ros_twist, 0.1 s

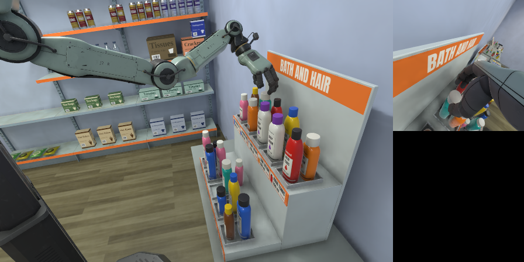R 761 -353 439, 23 -11 -97, -43 -90 0, 57, tips 20 18 149, 31 94 150, 8 94 150, -13 48 80. Base. Camera -33 -722 748, 60 62 -50, 66 -74 -12

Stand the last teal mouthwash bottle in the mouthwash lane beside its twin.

twist: {linear: {x: 0.002, y: 0.001, z: -0.063}, angular: {x: 0.00, y: 0.00, z: 0.00}}
gripper: {position: 0.041}
thumb: {thumb_x: 0.001, thumb_y: 0.034, thumb_z: 0.000}
index: {index_x: 0.000, index_y: -0.032, index_z: 0.000}
middle: {middle_x: 0.000, middle_y: -0.032, middle_z: 0.000}
ring: {ring_x: 0.000, ring_y: 0.000, ring_z: 0.000}
cmd_vel: {linear: {x: 0.000, y: 0.000}, angular: {z: 0.00}}
